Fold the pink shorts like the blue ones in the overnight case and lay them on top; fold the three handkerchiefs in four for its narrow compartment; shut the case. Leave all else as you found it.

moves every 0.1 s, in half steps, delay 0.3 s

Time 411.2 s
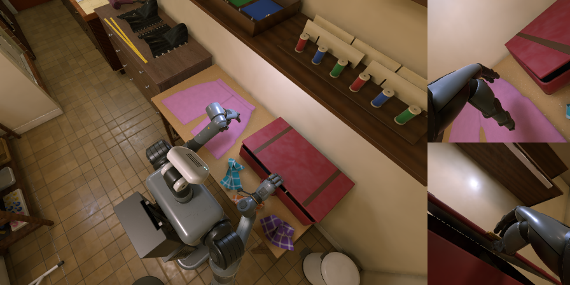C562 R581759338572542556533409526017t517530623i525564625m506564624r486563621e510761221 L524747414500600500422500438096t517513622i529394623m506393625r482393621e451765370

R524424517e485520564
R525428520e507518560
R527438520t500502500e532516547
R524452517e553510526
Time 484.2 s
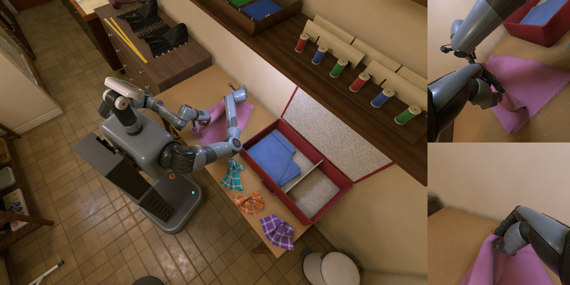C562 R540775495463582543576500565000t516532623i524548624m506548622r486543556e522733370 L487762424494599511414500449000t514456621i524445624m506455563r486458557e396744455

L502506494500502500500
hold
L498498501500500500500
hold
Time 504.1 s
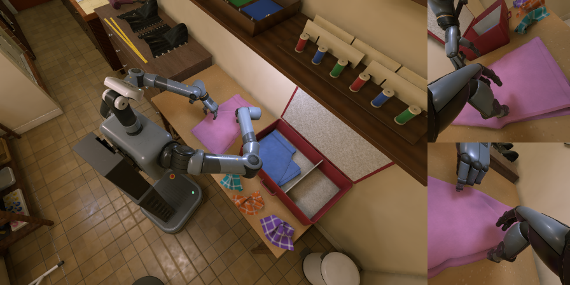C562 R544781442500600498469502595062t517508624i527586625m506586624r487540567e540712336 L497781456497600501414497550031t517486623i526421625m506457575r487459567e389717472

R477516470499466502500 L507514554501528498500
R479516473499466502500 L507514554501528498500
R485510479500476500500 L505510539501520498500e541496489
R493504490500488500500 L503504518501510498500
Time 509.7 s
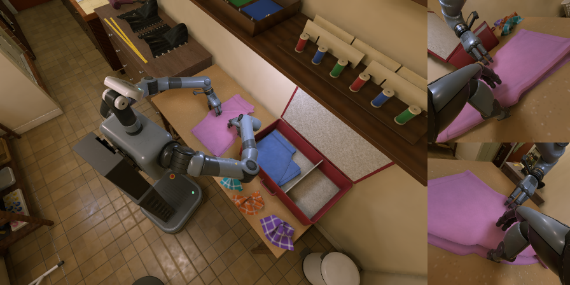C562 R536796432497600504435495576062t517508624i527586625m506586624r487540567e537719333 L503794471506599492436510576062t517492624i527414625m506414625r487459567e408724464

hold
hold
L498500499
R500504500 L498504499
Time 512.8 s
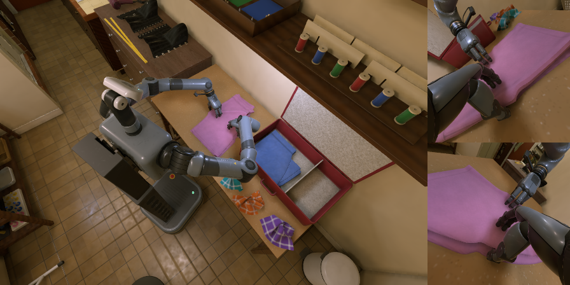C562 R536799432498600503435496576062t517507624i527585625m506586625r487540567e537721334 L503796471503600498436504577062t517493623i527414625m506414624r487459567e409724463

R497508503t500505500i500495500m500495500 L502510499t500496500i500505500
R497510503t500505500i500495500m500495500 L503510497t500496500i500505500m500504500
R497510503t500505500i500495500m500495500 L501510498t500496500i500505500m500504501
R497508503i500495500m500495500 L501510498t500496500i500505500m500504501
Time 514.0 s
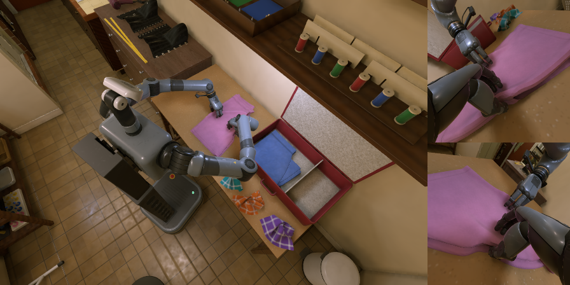C562 R533799435497600504435495576039t516516624i526571625m506572625r487540567e536722336 L505796468503600497436504577035t517480624i526428625m506428624r487459567e411725462

R499510504t501506500i499493499m500495500 L503512497t500494500i499506500m500505500
R499510504t500506500i499492499m500495500 L503512497t500499500i499506500m500505500
R501510502t500506500i499492499m500495500 L503512497i499506500m500505500
R501510502t500507500m500495500 L502510499i499506499m500505500
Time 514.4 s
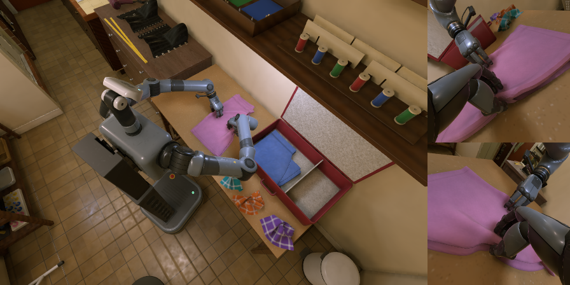C562 R532799436497600504435495576029t516520624i525565625m506566625r487540567e536722337 L506796467503600498436503577029t517478624i525432625m506432625r487459567e411725462

R499510504t500503499i500498499m500494499 Li499507499m500505500
Rm500494499 L499512502i499506499m500505500
Rm500495500 Li499506500m500505500
Rm500498500 Li499506500m500505500
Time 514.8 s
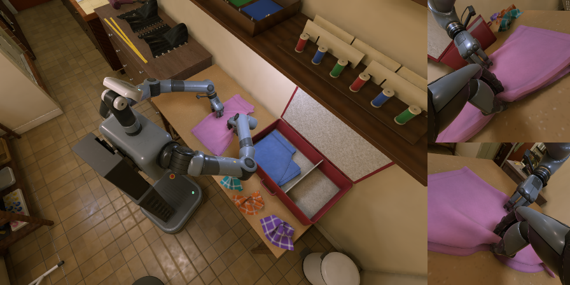C562 R532799437497600504435495576019t517524624i525559625m506561625r487540567e536723338 L507796466502600498436503577023t517477624i525438625m506438625r487459567e412725461

Rt501515497i500494498m500495497r500500499 Li499507500m500501500
Rt503528492i499488496m500489494r500500497 L496512505t500490498i500506498m500503498
Rt504535486i499484493m500485491 Lt502476494i499513495m500510495r500500498
Ri499485494m500486493r500500497 Lt503465488i499518491m500515492r500500497
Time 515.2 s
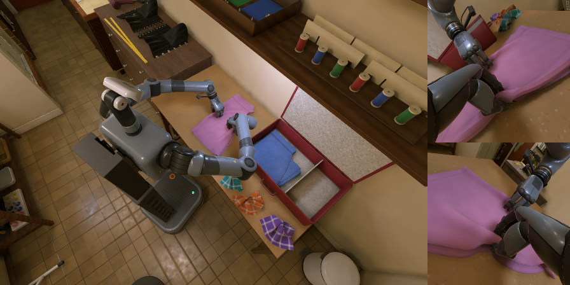C562 R531799437497600504435495576017t517524624i525559624m506557625r487540567e536723338 L507796465503600498436504577020t517478624i524442626m506442625r487459567e412725461

Ri499484494r500500497 Lt504467486i498519491m500515492r500500497
Rt504528488m500486494r500500497 Lr500500497
Rt504529487i499483493m500485493r500500497 Lt504471487r500500497
Rt504530487i499483493r500500497 Li498519491m500514493r500500497
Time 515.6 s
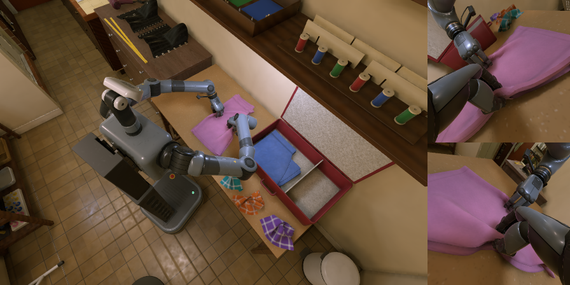C562 R532799437498600504435496576004t517535622i524556624m506554623r487540564e536723338 L507796465502600497436503577003t517467622i524447625m506447623r487459565e412725461

Ri499482493m500484492 Lt504470487i498520492m500515493r500500497
Rr500501498 Lr500500497
Rt504531486i498481492r500501498 Lt504469486i498521491m500516492
R502510499t504532485m500483491 Lt504468486i498521491m500516492r500499498
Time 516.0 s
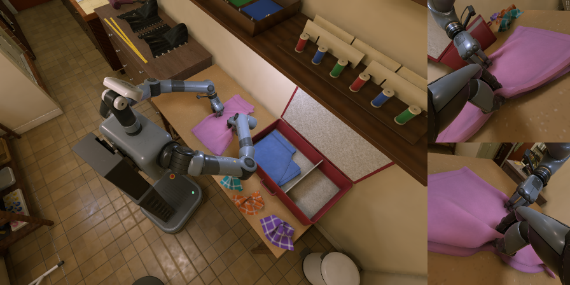C562 R531799437497600504435495576003t517535622i524555624m506553623r487540560e536723338 L507796465502600498436503577002t517466622i524447625m506448623r487459561e412725461

R502508499r500501499 L496510505t504467485
Rt505533485 L496508505i498521490m500516491r500499499
Ri498481492r500502499 Lt504465484i498521490m500516491r500499499
Lr500499499
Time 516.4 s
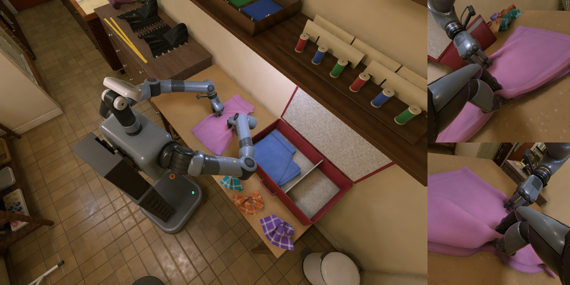C562 R531799437497600504435495576003t517534623i524554625m506552624r487541557e536723338 L507796465502600498436503577002t517467623i524449625m506449624r487459558e412725461

Rm500483491
Rt505534485i498481491
Rm500483490
Rt505535484i498480491m500482490
hold
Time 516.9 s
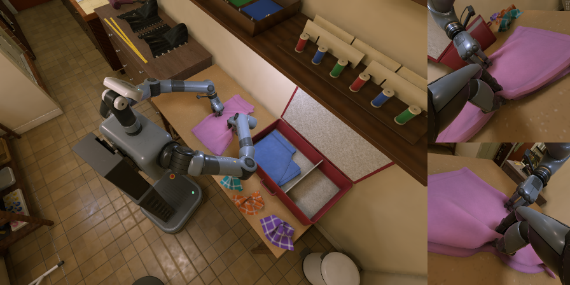C562 R531799437497600504435495576002t517534623i524553625m506552625r486543556e536723338 L507796465502600498436503577001t517467623i524449625m506450624r486457557e412725461

hold
Rt505536484
hold
R503506497i498480491 L498506506
R503502497t505536483i498479491m500481489 L498500506
R503498497 L498496506
R503492497 L499492504
R501486496t505537483 L497486503
R501478496i498479490 L497478503m500517490
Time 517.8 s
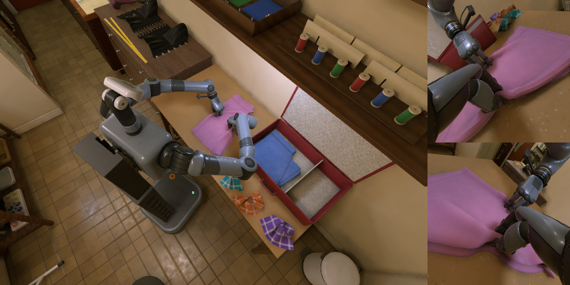C562 R531799437497600504435496576002t517534624i524553626m506552625r486543556e536722338 L507796466502600498436503577001t517467623i524449625m506450624r486457557e412725462

R503474497 L497474503
R502474499i498478490 L497474503
R502474499m500480488 L499474504
R503474497 L499474504
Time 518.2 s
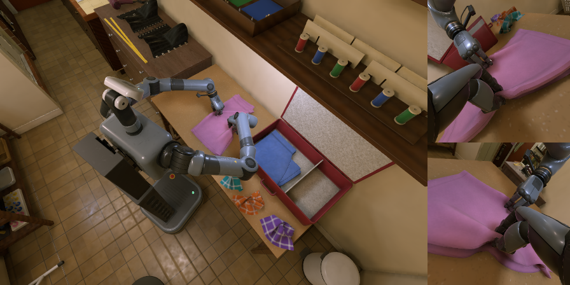C562 R531795437497600504435496576002t517534624i524553626m506552625r486543556e537721337 L507792466502600498436503577001t517467623i524449625m506450624r486457557e411724463

R503474497t505537482 L499474504
R502474499 L497476503
R502482499 L497484503
hold
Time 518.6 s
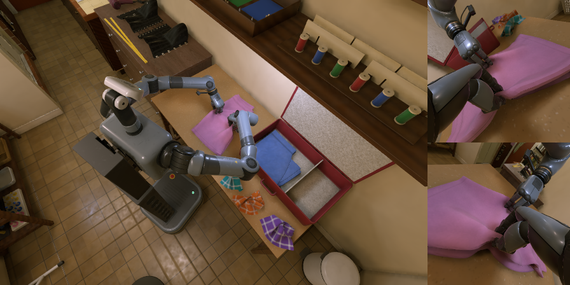C562 R531789437497600503435496576002t517534624i524553626m506552625r486543556e538719335 L507786466502600498436503577001t517467623i524449625m506450624r486457557e409722464

hold
hold
hold
hold
R501476498499500498500 L499474502
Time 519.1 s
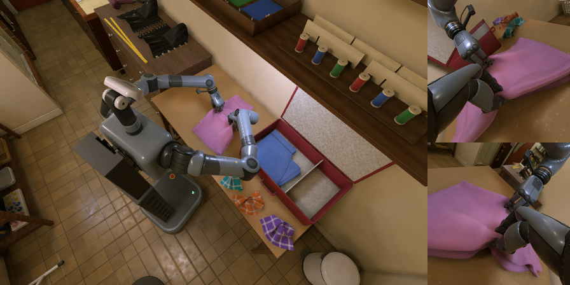C562 R531786437497600503435495576002t517534624i524553626m506551625r486543556e538717335 L507784466502600498436503577001t517467623i524449625m506450624r486457557e408720465

R501450498497500497500 L499450502501498502500
R500438500497500497500 L499440502e489466516
R500438500497502497500 L498442499502498501500
R498440499500500494500e507464490 L498440501505498497500
R499440498505500491500 L496438501506498495500
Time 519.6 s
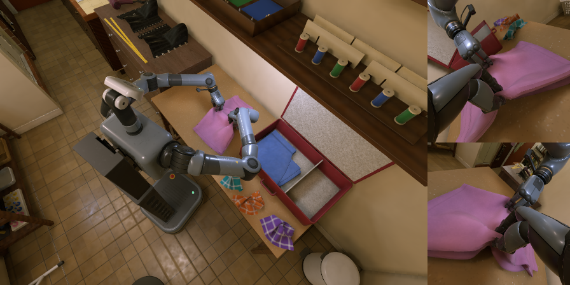C562 R531782437498600503435497576002t517534624i524553626m506551625r486543556e539715334 L507779466501600498436502577001t517467623i524449625m506450624r486457557e408718466

R497438497507500492500 L496438501506498493500
R496436499507498492500 L496438501509498492500
R498438499505498491500 L496438501509498492500
R498440499505500491500 L496438501509498492500
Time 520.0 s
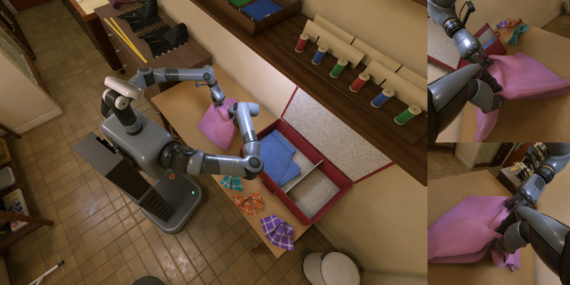C562 R531768438502600503435499576002t517534624i524553626m506551625r486543556e540708332 L507766466503600501435501576001t517467623i524450625m506450624r486457557e404712470

R496438499507500490500 L496438501509500492500
R497440497507500490500 L496438501509500492500
R497440497507500492500 L494438500509498492500e481470509
R496440499507498492500 L494438500509498492500e485468508
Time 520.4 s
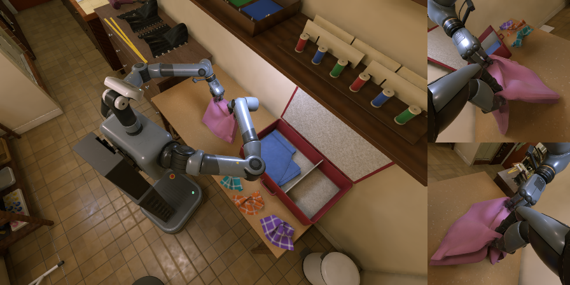C562 R531755438509599508434500575002t517534624i524553626m506551625r486543556e541702329 L506752466509599507434501575001t517467623i524450625m506450624r486457557e399707472

R498438499507498492500 L496438501509498492500e484474506
R496440501507498492500 L493440502507498492500e482476505
R484446506507496492500 L480444505509496492500
R471452512507494492500 L466450509508492494500
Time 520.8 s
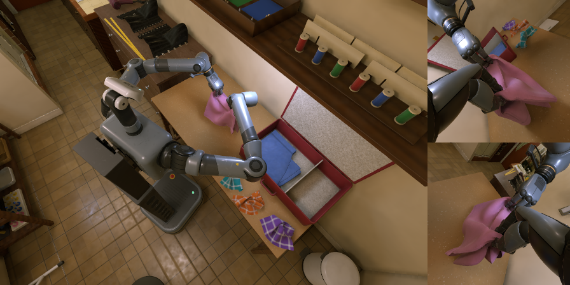C562 R530742438516598514434500575002t517534624i524553626m506551625r486543556e541697326 L506739465516598514434500575001t517467623i524450625m506450624r486457557e395701474

R466456517509492492500e502488515 L457454510508492494500
R466456517509492492500e501486511 L457458512509492492500
R466456517509492492500 L457456510509490492500
R466456515509490492500 L458456509508490494500
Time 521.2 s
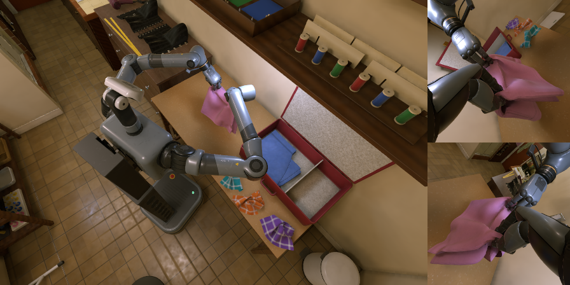C562 R527730440521596520431500573002t517534624i524553626m506551625r486543556e541693327 L502727466521596520431500572001t516467623i524450625m506450624r486457557e389697475

R468454516509490492500 L460452509509492492500
R468458516509492492500 L460456509509492492500
R466458517509492492500 L459456511508492494500
R466456515509492492500 L459458511508492494500e453472490
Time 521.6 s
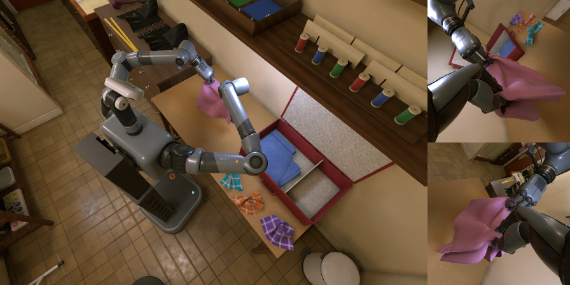C562 R519720444525593528427500568002t517534624i524553626m506551625r486543556e541691330 L492718469525593528426500567001t516467623i524450625m506450624r486457557e377693476

R466456515509492492500 L460458509508490494500
R469460514509492492500 L462460508508492494500
R481474509506494495500 L476474505506494495500
L491490502502498499500
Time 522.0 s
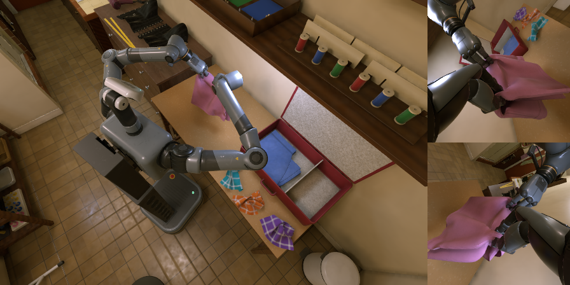C562 R512711448529589535423500563002t517534624i524553626m506551625r486543556e541689335 L484708471528589535422500563001t516467623i524450625m506450624r486457557e366688474

hold
hold
hold
L498498499
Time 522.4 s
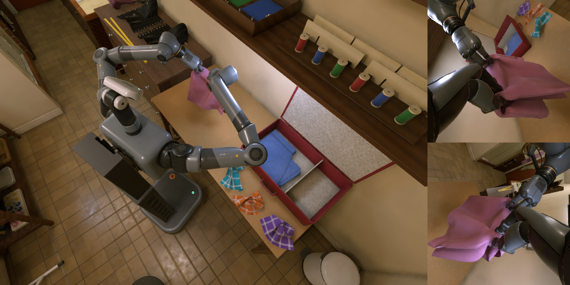C562 R508705450530587540420500560002t517534624i524553626m506551625r486543556e541688338 L478702472530587540420501560001t516467623i524450625m506450624r486457557e360685472

hold
hold
hold
hold
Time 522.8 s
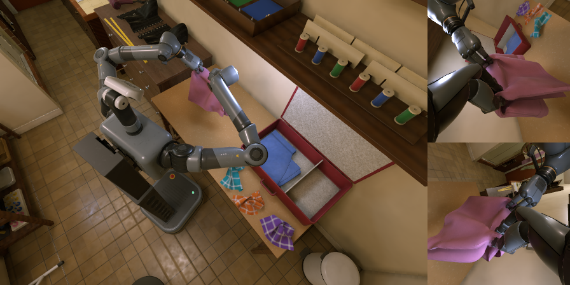C562 R508705450530587540420500560002t517534624i524553626m506551625r486543556e541688338 L479703472530587540420500560001t516467623i524450625m506450624r486457557e360685472

hold
hold
hold
hold
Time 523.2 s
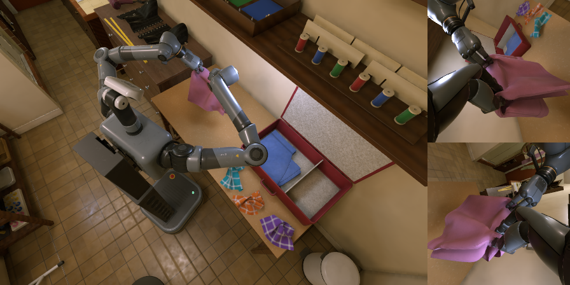C562 R508705450530587540420500560002t517534624i524553626m506551625r486543556e541688338 L479703473530587540420500560001t516467623i524450625m506450624r486457557e360685472

hold
hold
hold
hold
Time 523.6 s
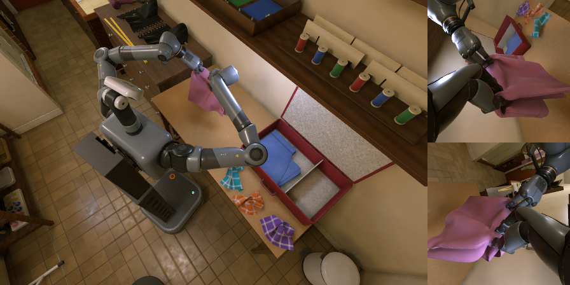C562 R508705450530587540420500560002t517534624i524553626m506551625r486543556e541688338 L479703472530587540420500560001t516467623i524450625m506450624r486457557e360685472

hold
hold
B500500505
B500500512
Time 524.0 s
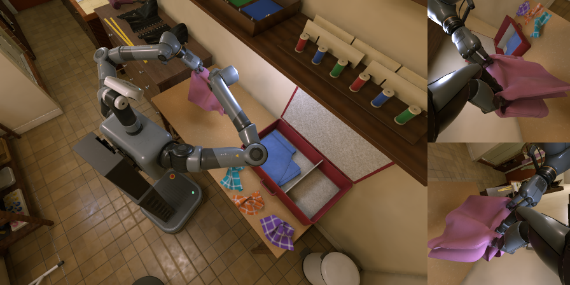C562 R508705450530587540420500560002t517534624i524553626m506551625r486543556e541688338 L479703472530587540420500560001t516467623i524450625m506450624r486457557e360685472

B500500521
R498498501 B500500529
L495498503 B500500536
R498500501 B500500541
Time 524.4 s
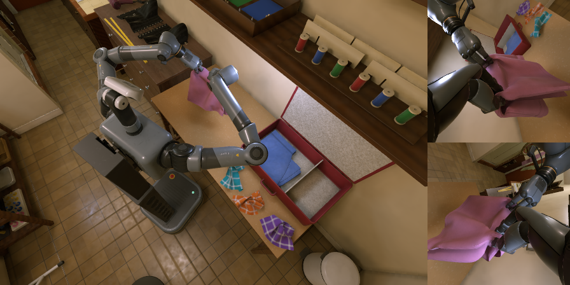C562 R507705451529587540419500559002t517534624i524553626m506551625r486543556e541688340 L477703473529587540419500559001t516467623i524450625m506450624r486457557e359685471

B500500546
B500500552
R499498498 B500500559
L496500499500498500500 B500500563
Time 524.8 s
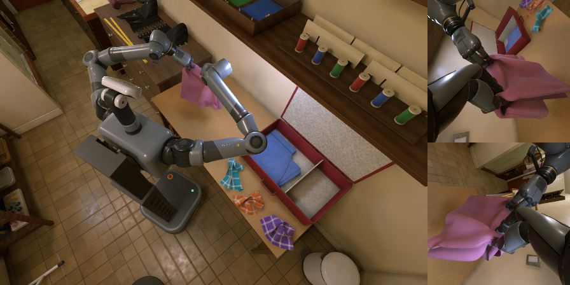C562 R496705461525587543414500550002t517534624i524553626m506551625r486543556e542688354 L464702480525587543413500550001t516467623i524450625m506450624r486457557e347685465

B500500568
R498498499 L496498499 B500500572
B500500576
Lt506464484 B500500578
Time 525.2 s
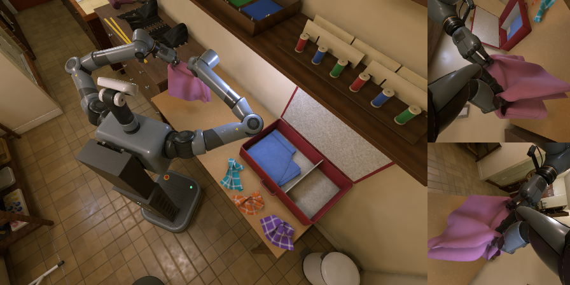C562 R476705474517587547406500534002t518534624i524553626m506551625r486543556e540688376 L441703487517587547406500534001t515468623i524450625m506450624r486457557e328685452

B500500581
R499498498 B500500583
B500500583
Rm500481489 B500500584
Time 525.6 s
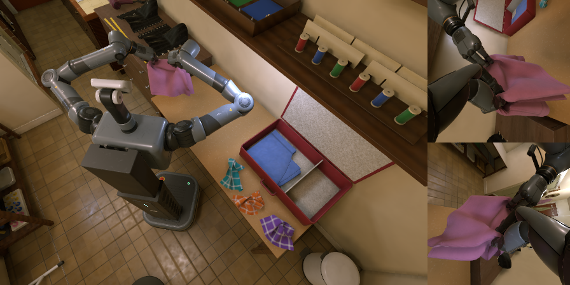C562 R447705486506587549401500512001t518534624i524553626m506551625r486543556e531688405 L410703490506587549401500511001t515468623i524450625m506450624r486457557e307685430

Lm500518490 B500500584
B500500583
Rm500481488 B500500580
Lm500518489 B500500577
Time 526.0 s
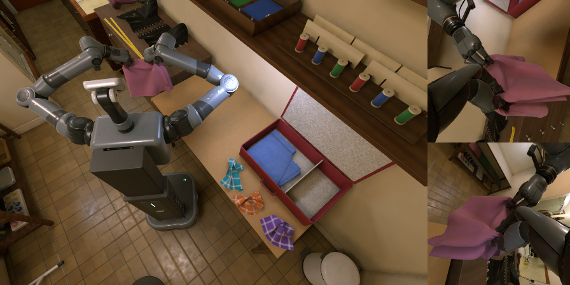C562 R412705490494587549401500487001t519534624i524553626m506550625r486543556e514688433 L375703485493587549401500486001t515468623i524450625m506450625r486457557e291685402

Rt503537482 B500500575
B500500572
B500500568
B500500563
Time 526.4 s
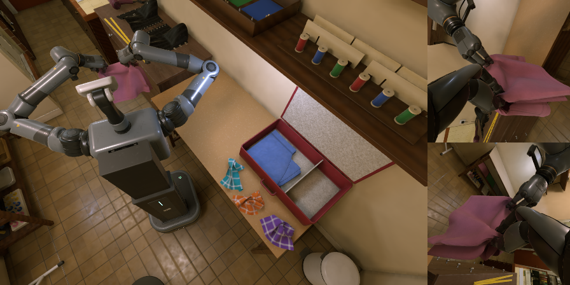C562 R378705486482587546407500463001t519534624i524553626m506550626r486543556e491688456 L344703472482587546407500463001t514468623i524450625m506450625r486457557e283685371

B500500557
R504498501 B500500552
B500500546
B500500539
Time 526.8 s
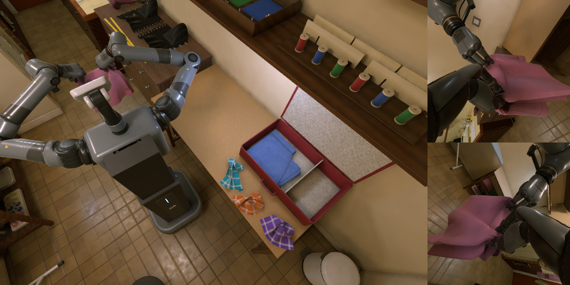C562 R351705476473587542417500445001t520534624i524553626m506550626r486543556e468688470 L320703455473587541417500444001t514468623i524451625m506450625r486457557e282685344

L502500501 B500500532
R504500501 B500500526
Lt507463483 B500500518
L502498501 B500500511
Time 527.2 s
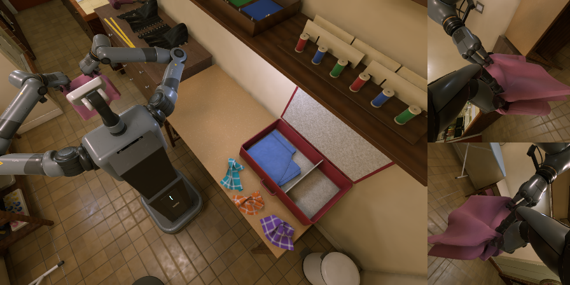C562 R334705466467587537426500433001t520535624i524554626m506550626r486543556e450688477 L306702441467587537426500433001t514468623i524451625m506450625r486457557e284685325

R503498503
B495500501
B485500500
L503496497 B474500500
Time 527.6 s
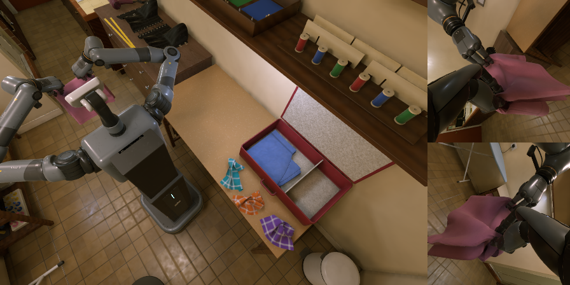C562 R327705461465587535430500429000t520535624i524554626m506550625r486543556e443688479 L301703435465587535430500428001t514468623i524451625m506450625r486457557e286685317

B464500500
B455500500
B447500500
B441500500
